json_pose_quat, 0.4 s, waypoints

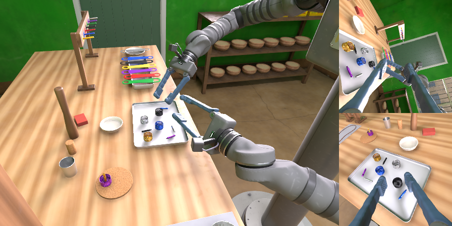R 544 -306 872, 68 39 -62, 48 -88 -3, 43. L 541 -125 943, 31 -95 -1, -42 -14 90, 43. Camera 747 346 1308, -27 -76 -60, -95 32 2
{"right": {"position": [0.544, -0.306, 0.872], "rotation": [0.118, -0.873, -0.215, -0.421], "gripper": 0.043}, "left": {"position": [0.541, -0.125, 0.943], "rotation": [0.652, 0.708, -0.051, 0.266], "gripper": 0.043}}

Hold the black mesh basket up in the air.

{"right": {"position": [0.546, -0.305, 0.867], "rotation": [0.111, -0.871, -0.224, -0.423]}, "left": {"position": [0.538, -0.127, 0.944], "rotation": [0.655, 0.706, -0.052, 0.262]}}
